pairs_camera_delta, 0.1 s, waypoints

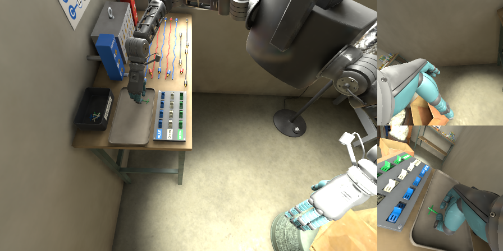R -215 -124 846, -3 51 86, -19 84 -50, 6, tips 18 32 107, 18 62 108, 7 43 74, -10 40 66. L 311 207 493, -5 50 87, 78 -52 34, 96, tips 15 12 123, 21 -106 124, 4 -106 125, -13 -107 122. Camera 700, 5 -50 -87

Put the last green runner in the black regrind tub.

R: position x=+7 y=+5 z=+7 rotation rx=+0.0 ry=-0.1 rz=-0.1 grip=-1 thumb thumb_x=+0 thumb_y=+0 thumb_z=+0 index index_x=+1 index_y=+0 index_z=+0 middle middle_x=+0 middle_y=+0 middle_z=+0 ring ring_x=+0 ring_y=+0 ring_z=+0 | L: position x=+0 y=+0 z=+0 rotation rx=+0.0 ry=-0.1 rz=-0.1
